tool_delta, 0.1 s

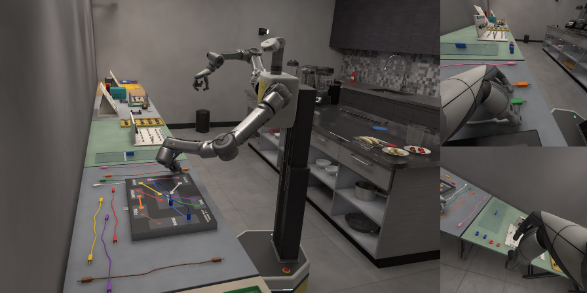R -113 353 2221, 1 100 -7, -99 0 -16, 14, tips 16 29 122, 18 72 124, 7 47 80, -11 43 72. L -185 743 1733, 55 79 29, 46 0 -89, 19, tips 16 -26 122, 17 -75 123, 6 -47 80, -11 -44 71. Base. Camera 759, 1 32 95, 100 -4 0

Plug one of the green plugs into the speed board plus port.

R500500500500500500501t500500500i500499500m500500500r500500500 L495500510500500500501t500500500i500500500m500500500r500500500 B500500500
